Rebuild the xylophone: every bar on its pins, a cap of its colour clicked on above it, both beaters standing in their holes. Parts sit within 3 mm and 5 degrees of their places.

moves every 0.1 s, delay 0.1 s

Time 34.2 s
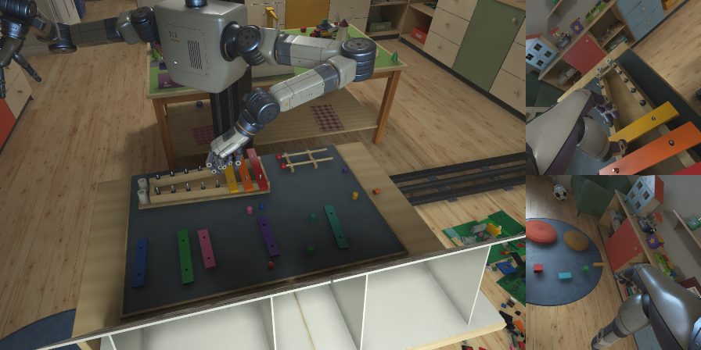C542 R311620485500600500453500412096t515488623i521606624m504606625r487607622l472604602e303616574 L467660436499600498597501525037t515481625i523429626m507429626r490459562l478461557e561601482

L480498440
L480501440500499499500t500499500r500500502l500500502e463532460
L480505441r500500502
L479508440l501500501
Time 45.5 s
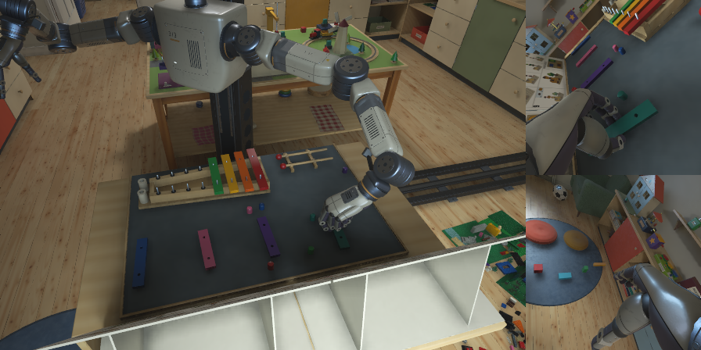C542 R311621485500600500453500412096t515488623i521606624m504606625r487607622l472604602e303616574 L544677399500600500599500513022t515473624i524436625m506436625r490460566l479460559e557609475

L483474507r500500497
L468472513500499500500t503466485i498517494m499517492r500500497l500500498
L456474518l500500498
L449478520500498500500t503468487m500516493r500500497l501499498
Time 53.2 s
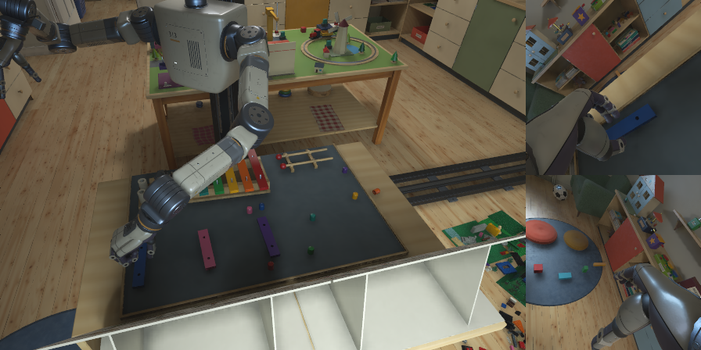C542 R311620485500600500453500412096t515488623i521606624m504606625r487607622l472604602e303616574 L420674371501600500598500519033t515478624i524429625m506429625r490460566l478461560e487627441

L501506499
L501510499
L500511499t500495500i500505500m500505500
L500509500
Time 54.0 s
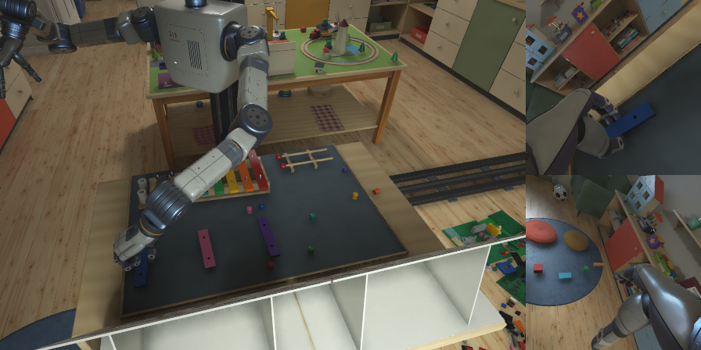C542 R311620485500600500453500412096t515488623i521606624m504606625r487607622l472604602e303616574 L420677370500600500598500519024t515474625i524435626m506435625r490460566l478461560e486628441

L500501500t502480493i499508497m500507496r500500498l501499498
L501492501t503468487i498514495m500513494r500500497
L502481504t504466486i498516494m500515493l501500497
L505471516i497517494m499516493r500500497l501500497e530493500
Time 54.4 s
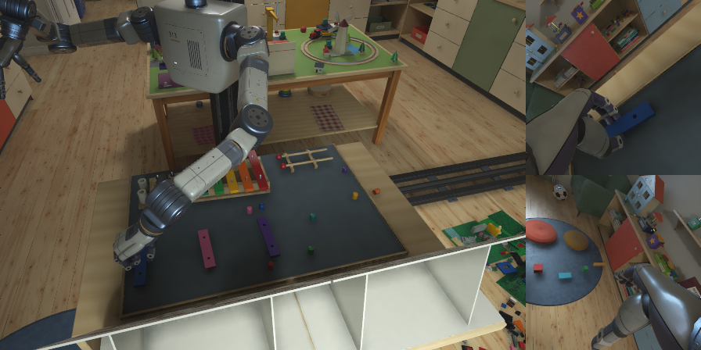C542 R311621485500600500453500412096t515488623i521606624m504606625r487607622l472604602e303616574 L420676371501600500598499519020t515471624i524436625m506436625r490460564l479461558e487628441

L508470531500499501500t504467486i497518494m499517493r500500497
L513473544l500500498
L515477551t504468487i498517494m499516493r500500497l500500498
L516480554501499500500t503469487i498516494m499515493l500500498
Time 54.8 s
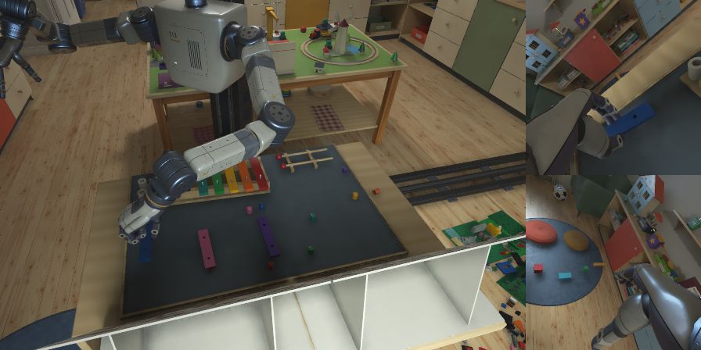C542 R311620485500600500453500412096t515488623i521606624m504606625r487607622l472604602e303616574 L424665382500600499598500520020t515471624i523436625m507436625r490460561l479461555e502627442

L515483556t503471489i498515495m499514494r500499497l500499498
L516486557501499500500t503472489i498514495m499513494l500499498
L516488556501499500500t503473490r500499498l500499498
L516490556501498500500t503474491i498513496m499512495r500499498e539490518
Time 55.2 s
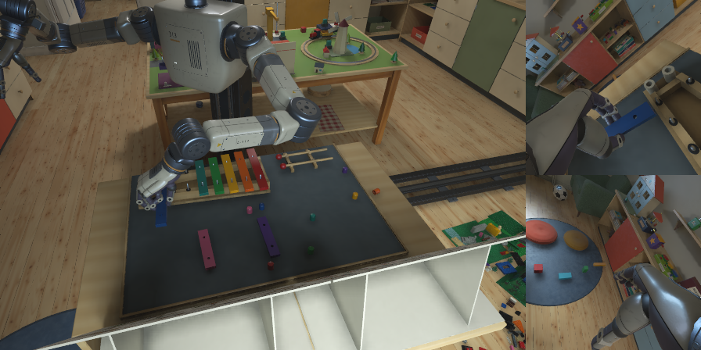C542 R311620485500600500453500412096t515488623i521606624m504606625r487607622l472604602e303616574 L430659404500600499598500522020t515471624i524436625m506436625r490459558l478460553e520627448

L516492557l500499499e537488519
L515497556501499500500e534487519
L515502553501499500500t503475491r499498499e529490519
L511508541m499511495
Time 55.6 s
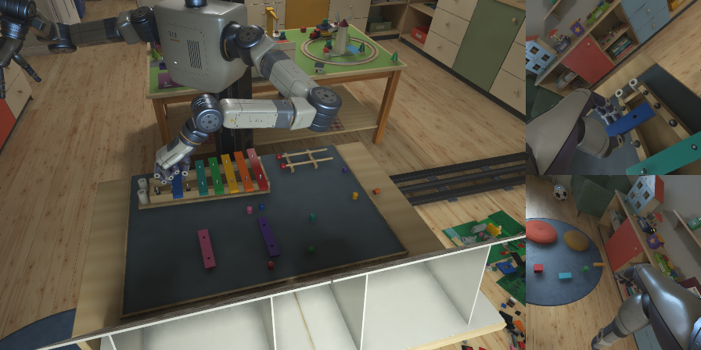C542 R311620485500600500453500412096t515488623i521606624m504606625r487607622l472604602e303616574 L436657425500600499597500524020t515471624i524436625m506436625r490458556l478459551e534623455

L507511526i498512496
L503510512i498513495
hold
Lt502473490i498514495m500512495
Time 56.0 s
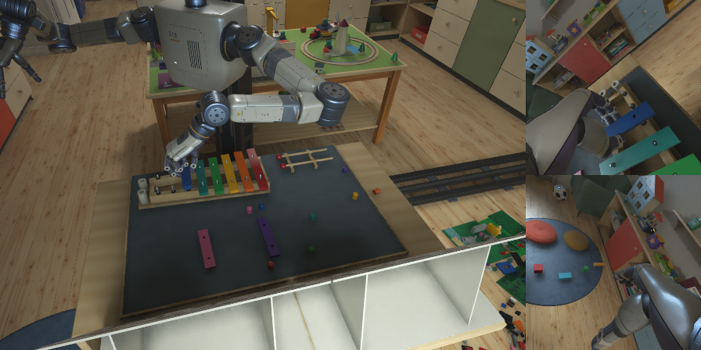C542 R311620485500600500453500412096t515488623i521606624m504606625r487607622l472604602e303616574 L439660434500600500597500524020t516471624i523436625m505436625r489457556l478459551e541621460

Lt503472489i498515495m500513494
Lt503471489
hold
L501500499501501501500
L501502499501502501500
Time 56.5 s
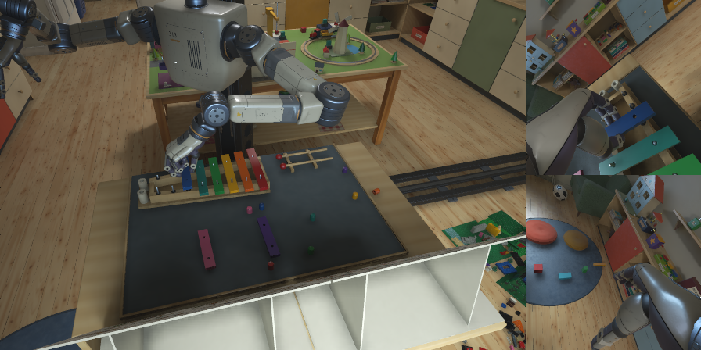C542 R311620485500600500453500412096t515488623i521606624m504606625r487607622l472604602e303616574 L439660434500600500597500524020t515471624i523436625m506436625r489457556l478459551e541621460

L501504500
L500506501
L500506500
L500506500
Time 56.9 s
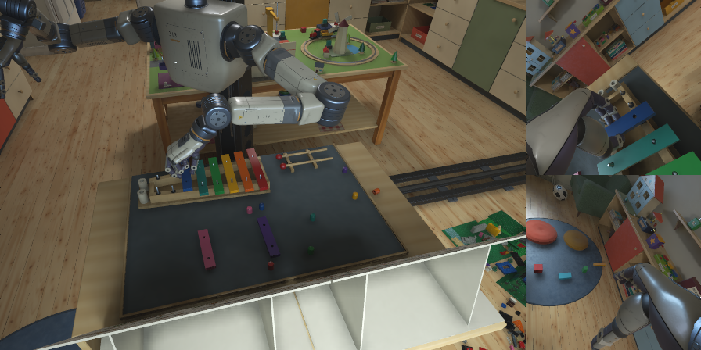C542 R311620485500600500453500412096t515488623i521606624m504606625r487607622l472604602e303616574 L439662434499600501597500522020t515471624i523436625m506436625r489457556l478459551e541621460

L500506500
L500506500
L500506500
L500506500
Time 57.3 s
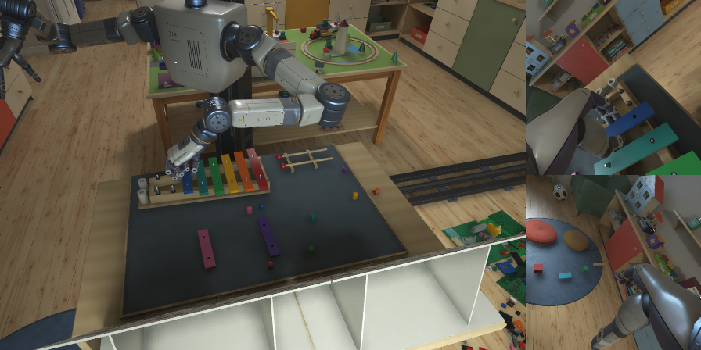C542 R311620485500600500453500412096t515488623i521606624m504606625r487607622l472604602e303616574 L439664434499600501597501522020t515471624i523436625m506436625r489457556l478459551e542622461

L500506500
L500506500
L500506500
L500504500
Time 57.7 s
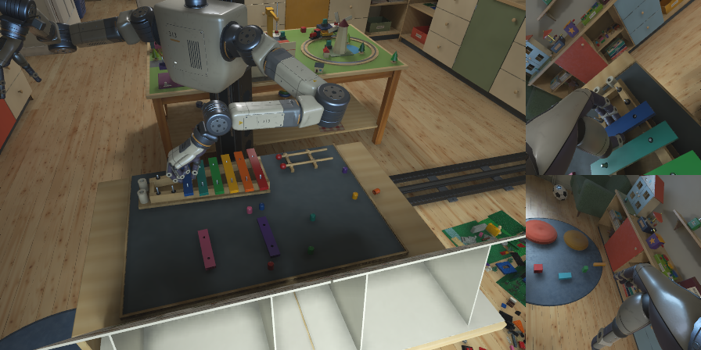C542 R311620485500600500453500412096t515488623i521606624m504606625r487607622l472604602e303616574 L439666434499600501597500522020t515471624i523436625m506436625r489457556l478459551e542623461

L500502500
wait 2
Lt501485496i499508498m500507498
Lt501500500i500501500m500501500
Lt500502500i500498500m500498500
Lt500503500i500497500m500497500
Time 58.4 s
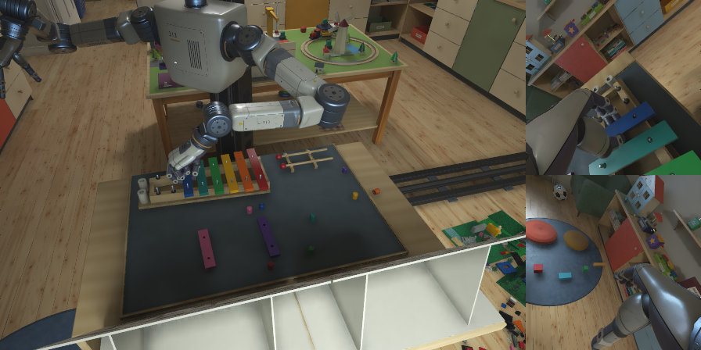C542 R311620485500600500453500412096t515488623i521606624m504606625r487607622l472604602e303616574 L439667434499600501597501522022t515472624i523435625m506436625r489457556l478459551e542623461

hold
hold
hold
hold
L501495500t499505500i500497500m500497500r500502504l500501502
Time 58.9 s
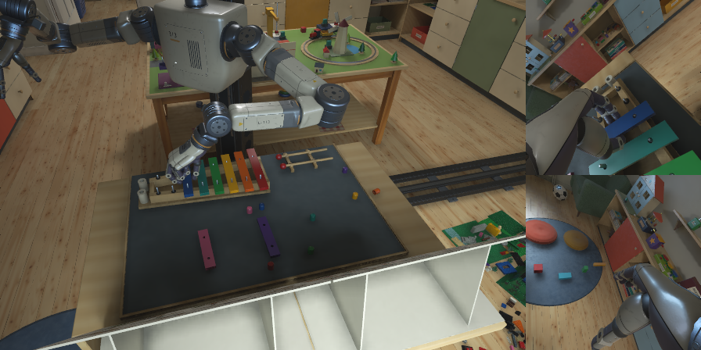C542 R311620485500600500453500412096t515488623i521606624m504606625r487607622l472604602e303616574 L439667434499600501597500522026t516474624i523433625m506433625r489457556l478459551e542623461

L501486499r500501503l501502505
L508479494t499506500m500497500r500502507l500501504
L519478486t500504500r500500504
L531483477500499500500t500500501r500500504l500500502
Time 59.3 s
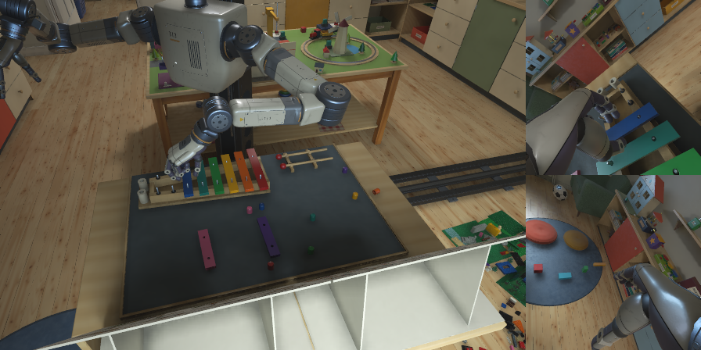C542 R311620485500600500453500412096t515488623i521606624m504606625r487607622l472604602e303616574 L441662433499600501597500522034t515479624i523430625m506430625r490459561l478460555e542622461

L540488470t500498500r500500502
L545494467500499500500r500500502l501500502
L547498466500499500500t500499500r500500502l501500502
L547501466500498500500
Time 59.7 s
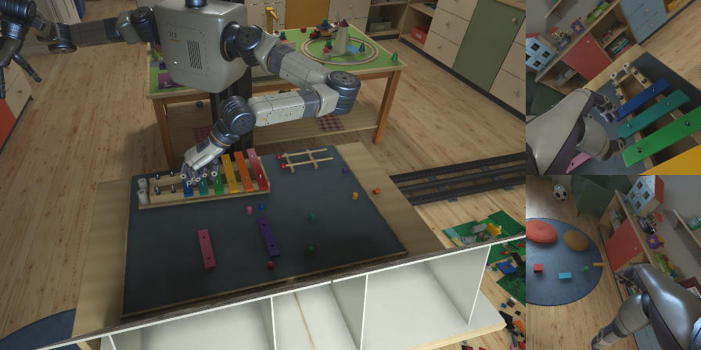C542 R311620485500600500453500412096t515488623i521606624m504606625r487607622l472604602e303616574 L456658422499600501597501524033t515477624i523430625m506429625r490459564l478460557e549616466

L547503466r500501501
L547506466l500501501
L547508466499499499500r500501501
L546511466
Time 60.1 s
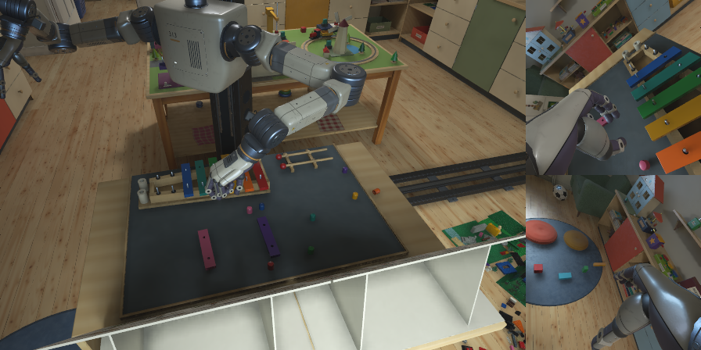C542 R311620485500600500453500412096t515488623i521606624m504606625r487607622l472604602e303616574 L473659409499600501597501525033t515478625i523430625m506429625r490460566l478461559e553612471

L546513466499498499500
L544518468l501500500
L541523470
L533526476500499500500
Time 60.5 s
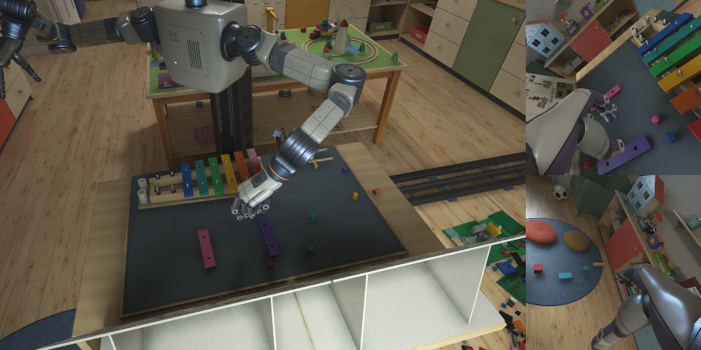C542 R311620485500600500453500412096t515488623i521606624m504606625r487607622l472604602e303616574 L491664396499600500596501527033t515478625i523430625m506429625r490460566l478461559e553613471

L521526484
L511519492e497503497
L504511497
hold
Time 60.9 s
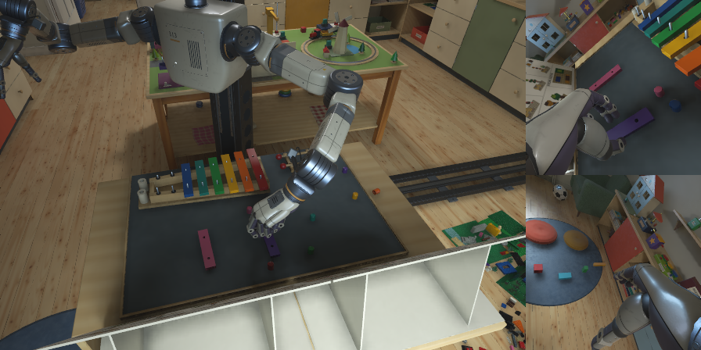C542 R311620485500600500453500412096t515488623i521606624m504606625r487607622l472604602e303616574 L498673390499600500596501528033t515478625i523430625m506429625r490460566l479461559e551616469

hold
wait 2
L500503500500500499500
L500506500
L499510501
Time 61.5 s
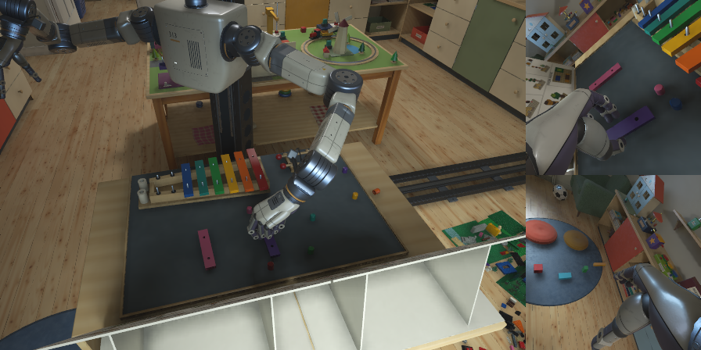C542 R311620485500600500453500412096t515488623i521606624m504606625r487607622l472604602e303616574 L498674390500600500596500528033t515478625i523430625m506429625r490460566l479461559e551616469

L500511500t500495500i500505500m500505500
L500509500
L500505499t500495500i500505500m500505500
L500503500t500495500i500505500m500505500
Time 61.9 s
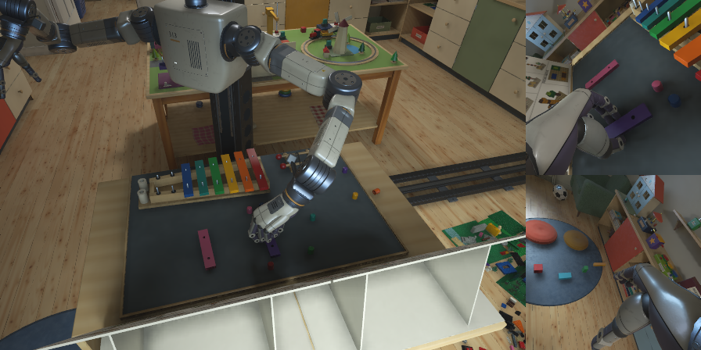C542 R311620485500600500453500412096t515488623i521606624m504606625r487607622l472604602e303616574 L498677390500600500596500528026t515475625i523434625m506433625r490460566l479461559e551617468

Lt500494500
Lt500493498i500503499m500502499
L499502500t502479493i499508497m500507496r500500497l500499498
L498493501t503468487i498514495m499513494l501500497
L494482503t504467487i498514495m499513494r500500497
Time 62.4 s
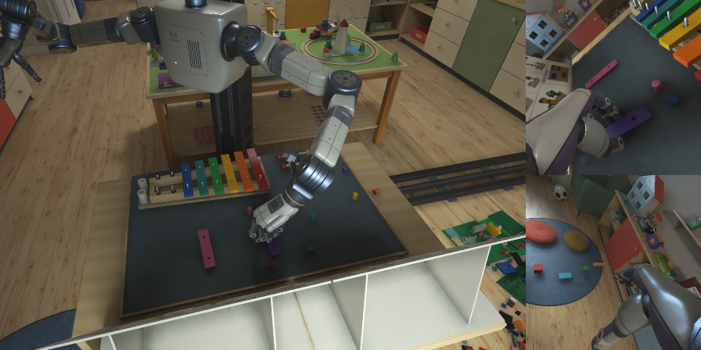C542 R311620485500600500453500412096t515488623i521606624m504606625r487607622l472604602e303616574 L499677390501600500596499528022t515473625i524437625m506436625r490460566l479461559e551617468

L483472509t504466486i498516494m499515493r500500497l501499498
L470471518i497517494m500516493r500500497l501500498
L459474525t504468486m500515493l500500498
L453478527500501500500t504469487i498516494r500500497l500500498
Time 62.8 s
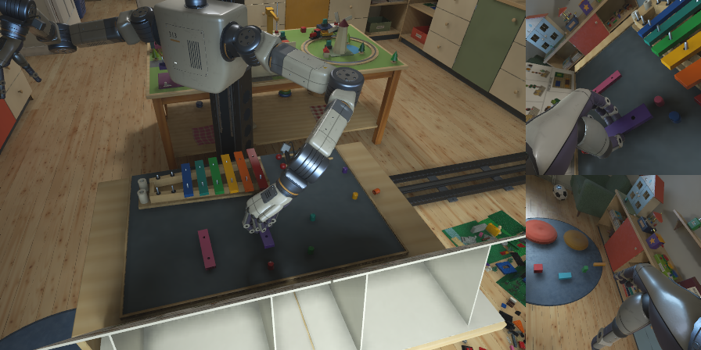C542 R311620485500600500453500412096t515488623i521606624m504606625r487607622l472604602e303616574 L493669394500600500596500528020t515471624i524436625m506436625r490460562l479460556e552614470

L450481529t503471488i499515494m499514494l500500498
L448484530t503472489i498515495m499513494r500499497l500499498
L448486531t503473490i497514496m499513495l500499498
L448488531500501501500i498513496r500499498
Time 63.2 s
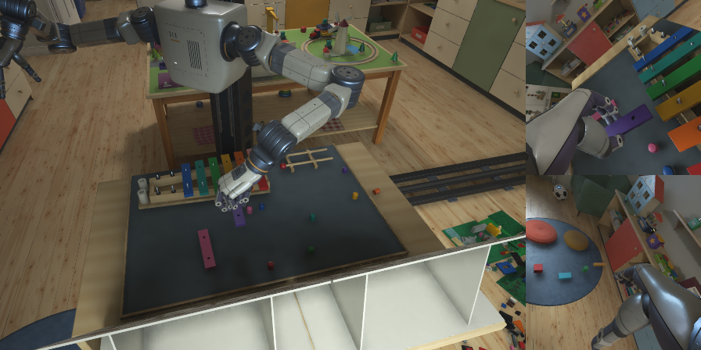C542 R311620485500600500453500412096t515488623i521606624m504606625r487607622l472604602e303616574 L475662404501600500596499527020t515471624i524436625m507436625r490460559l479460553e552614469

L448490531t503474490m499512495r500499498l500499499
L448491531t503475491l500499499e482509483
L447493531500501500500t503476492i498513496m499512495r500499499e476511479
L447495531r500498499e474511478
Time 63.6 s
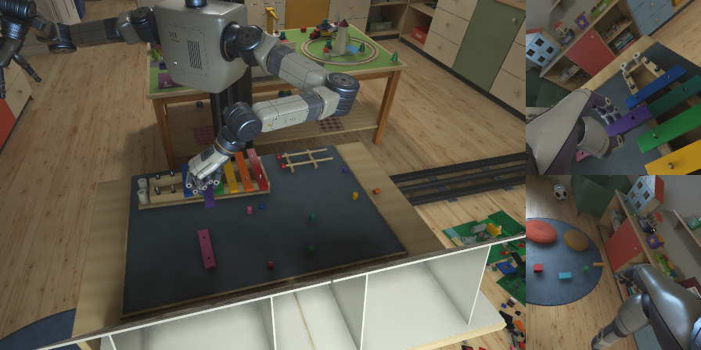C542 R311620485500600500453500412096t515488623i521606624m504606625r487607622l472604602e303616574 L455658416500600500597500526020t515471624i524436625m507436625r490459557l478459551e547617464

L448499530t503477492i498512496m499511495
L451503528501501500500
L462509523
L474512516t503475491i498513495
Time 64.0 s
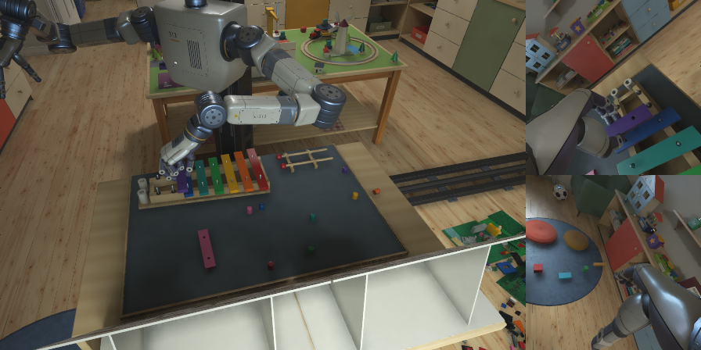C542 R311620485500600500453500412096t515488623i521606624m504606625r487607622l472604602e303616574 L435657428500600500597500525020t515471624i524436625m506436625r490457556l478458551e536622456

L488510507
hold
L500501500t503473490i498514495m500513495
Lt503471489i497515495
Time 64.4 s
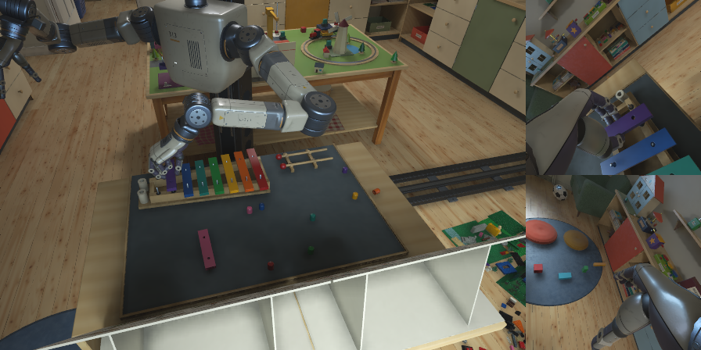C542 R311620485500600500453500412096t515488623i521606624m504606625r487607622l472604602e303616574 L428660432500600501597499524020t515471624i524436625m506436625r490457556l478458551e531625453

Lm499513494
hold
L501501500500500501500
L501502500500500502500
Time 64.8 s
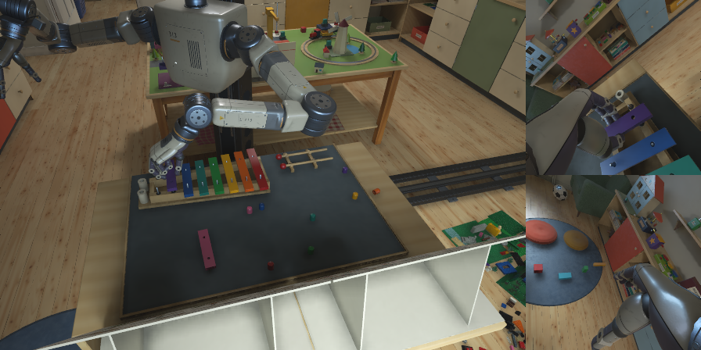C542 R311620485500600500453500412096t515488623i521606624m504606625r487607622l472604602e303616574 L429660432500600500597500524020t515471624i523436625m506436624r490457556l478458551e531625454

L501504500t503470488m500513494
L500505500i499516494
L500506500m500514494
L500506499
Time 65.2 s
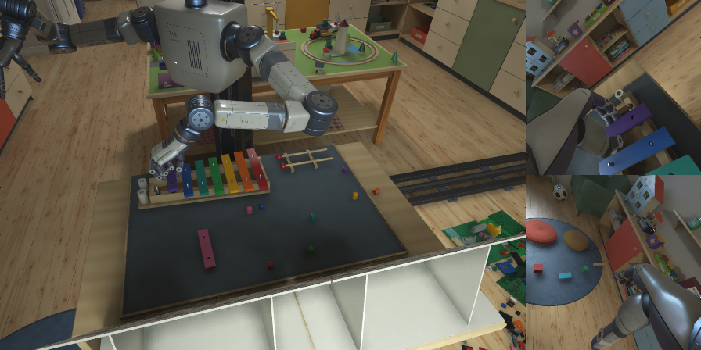C542 R311620485500600500453500412096t515488623i521606624m504606625r487607622l472604602e303616574 L429662432499600500597501524020t515471624i523436625m506436624r490457556l478458551e532626454

L500506500
L500506500
L500506500
L500506500t503471489i497514495m499513495
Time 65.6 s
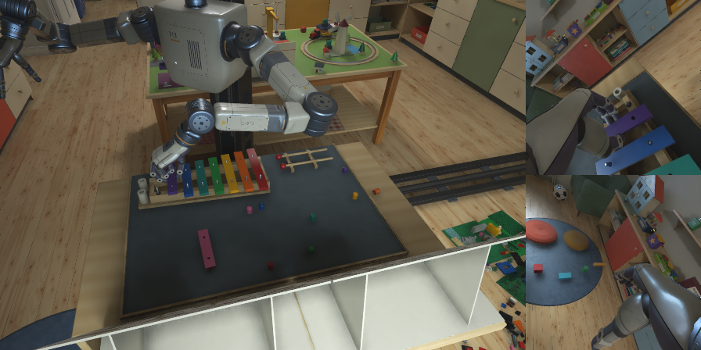C542 R311620485500600500453500412096t515488623i521606624m504606625r487607622l472604602e303616574 L429664432499600500597501524020t515471624i524437625m506436624r490457556l478458551e532627455

L500506500
L500506500
L500505500
L500504500t503472489
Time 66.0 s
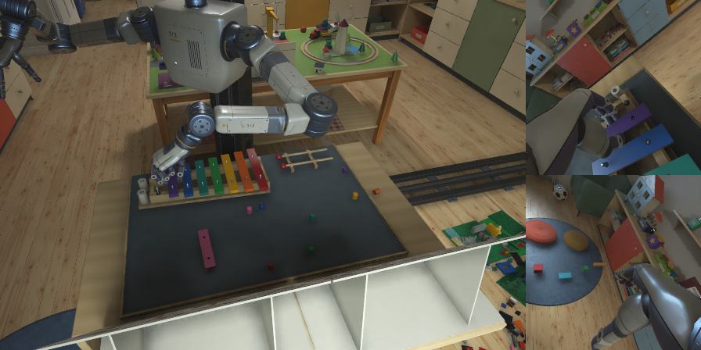C542 R311620485500600500453500412096t515488623i521606624m504606625r487607622l472604602e303616574 L429666432499600501597501524020t515471624i523436625m506436625r490457556l478458551e532627455

hold
L500501500
hold
L500501500
Lt502479493i499511497m500510496
Lt500493498i500504499m500503499
Lt500501500i500499500m500499500
Lt500503500i500497500m500497500
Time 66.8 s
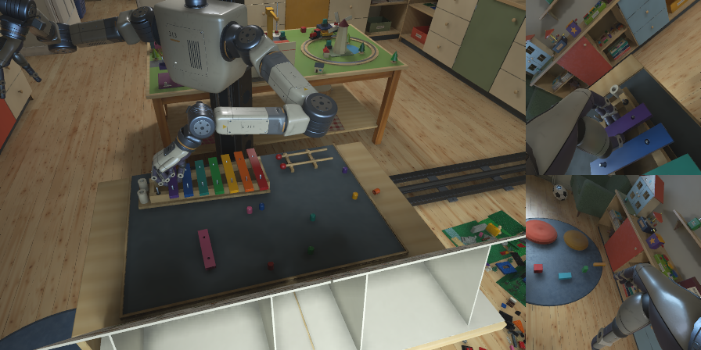C542 R311620485500600500453500412096t515488623i521606624m504606625r487607622l472604602e303616574 L429667432499600500597501524021t515472624i523436625m506436625r490457556l478458551e533628455

Lm500497500
hold
Lt500502500
hold
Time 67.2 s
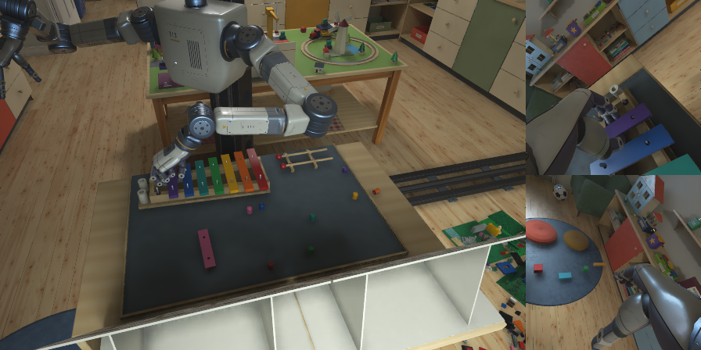C542 R311620485500600500453500412096t515488623i521606624m504606625r487607622l472604602e303616574 L429667432499600501597501524026t515473624i523433625m506433625r490457556l478458551e532628455

L500498500t500505500i500497500m500498500r500501502l500501501
L501490499t500506500m500497500r500502504l500501504
L503481495t500506501r500503505l500501503
L511478482t500505501r500501506l501501505
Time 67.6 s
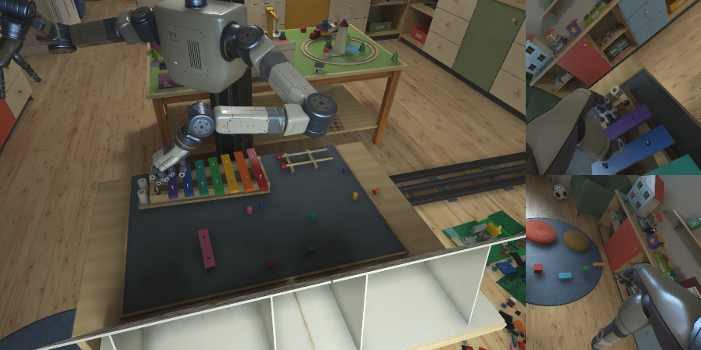C542 R311620485500600500453500412096t515488623i521606624m504606625r487607622l472604602e303616574 L429665432499600501597501524031t515476623i523430625m506430625r490458559l478459553e532627455

L520481467t500501501
L528489454500499499500t500498500r500500504l500500503
L532496447500498499500l500500502
L532502445r500500502
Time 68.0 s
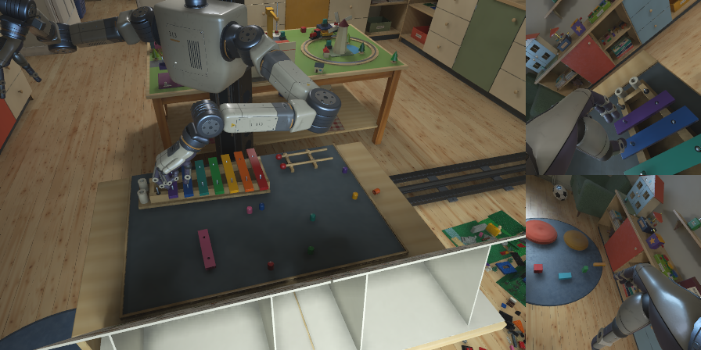C542 R311620485500600500453500412096t515488623i521606624m504606625r487607622l472604602e303616574 L437659419499600501597501525034t515478625i523430625m506429625r490459564l478460557e534624455

L532505445500498500500
L532509446r500500501l501500501
L532513447499498499500
L531520448499498499500e488504493
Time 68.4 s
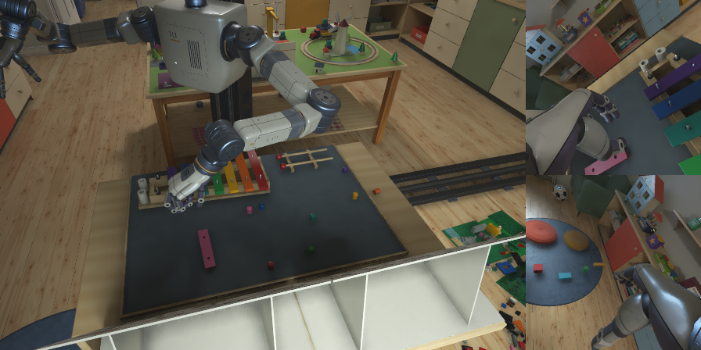C542 R311620485500600500453500412096t515488623i521606624m504606625r487607622l472604602e303616574 L449661398499600501596501527033t515478624i523430625m506429625r490459566l479460559e534624455

L528525452l500501501e486504492
L521528465
L513526479
L505517491
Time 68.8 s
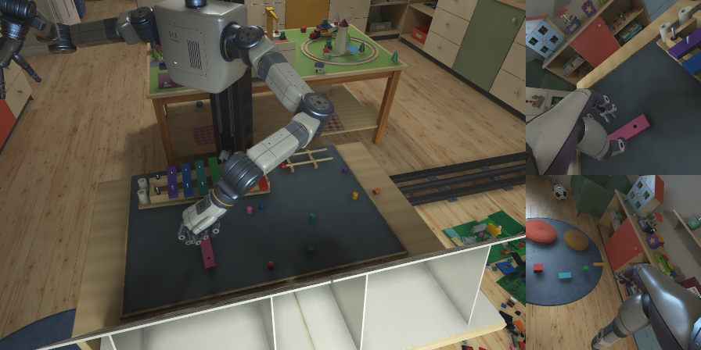C542 R311620485500600500453500412096t515488623i521606624m504606625r487607622l472604602e303616574 L458671382500600501596500529033t515478624i523430625m506429625r490460566l479461560e529626452

hold
hold
hold
L500500500500499500500
